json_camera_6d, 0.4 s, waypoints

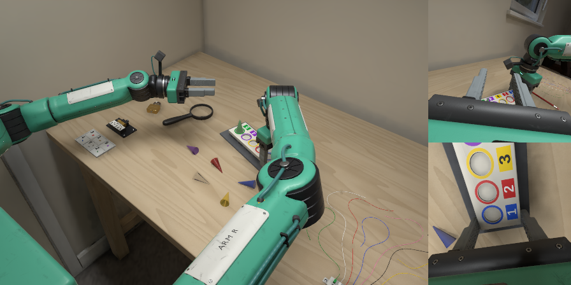R 177 44 1035, 3 74 67, 83 -39 40, 70. L -9 -161 1015, 100 2 -4, -4 64 -77, 44. Camera 750, -1 -75 -66
{"right": {"position": [0.177, 0.044, 1.035], "rotation": [-0.555, -0.543, 0.630, 0.831, -0.388, 0.398], "gripper": 0.070}, "left": {"position": [-0.009, -0.161, 1.015], "rotation": [-0.010, -0.770, -0.637, -0.039, 0.637, -0.770], "gripper": 0.044}}

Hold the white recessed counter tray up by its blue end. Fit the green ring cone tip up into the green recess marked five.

{"right": {"position": [0.177, 0.049, 1.039], "rotation": [-0.555, -0.546, 0.627, 0.831, -0.388, 0.398], "gripper": 0.060}, "left": {"position": [-0.009, -0.161, 1.014], "rotation": [-0.009, -0.769, -0.639, -0.039, 0.639, -0.768], "gripper": 0.044}}
